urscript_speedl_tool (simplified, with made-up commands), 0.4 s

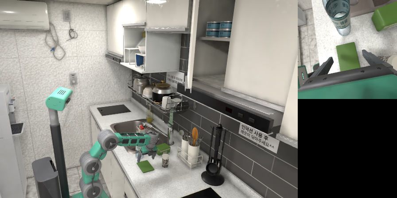R -2 917 1383, -17 92 35, 90 0 43, 110. Camera 987, 1 30 95, 100 -2 0

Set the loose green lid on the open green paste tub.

speedl(in_tool([-0.026, -0.007, 0.075, 0.00, 0.00, 0.00]), a=5)
rq_move(0)
